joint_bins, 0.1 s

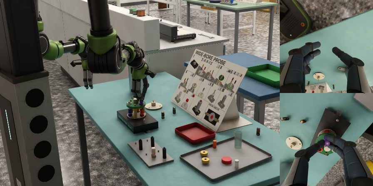R joints -41 0 86 -19 -50 -149, 435 47 897, 0 0 -100, -95 -30 0, 3, tips 0 -11 145, 12 8 146, -12 9 147. L joints 25 -15 99 -21 -48 -146, 373 391 886, 0 -1 -100, 64 77 0, 30, tips 0 24 145, 12 -23 146, -12 -22 146. Torso joints 816. Base. Camera -549 -1254 1511, 56 75 -34, 79 -61 -5

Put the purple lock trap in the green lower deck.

128 128 127 128 129 128 0 128 128 128 128 128 128 128 128 128 128 128 128 128 128 128 60 128 128 128 128 128 128 128 128 128 128 128 128 128
